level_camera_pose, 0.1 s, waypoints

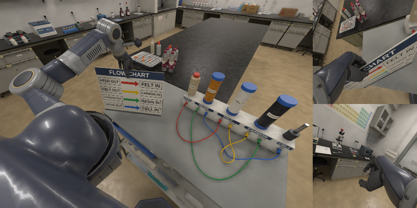R 525 428 -292, 35 84 -42, 17 -50 -85, 15, tips 15 26 124, 15 69 126, 7 43 74, -10 40 66, -22 39 59. L -152 364 564, -3 97 -26, -13 -26 -96, 2, tips 15 -43 123, 21 -63 125, 4 -58 124, -12 -58 122, -27 -58 109. Base. Head 39 46. Camera 689, 0 72 69, 100 0 0
R631607177535584458517450415015t500500500i500500500m500500500r500500500l500500500 L462591391497597474487474404002t500500500i500500500m500500500r500500500l500500500 B500500500 E500500

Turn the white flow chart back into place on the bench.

R631607177534584458517450415015t499500500i500501500r500500499 L465591389493597475473474407000t500477489i499517494m501504498r500503499 E499500
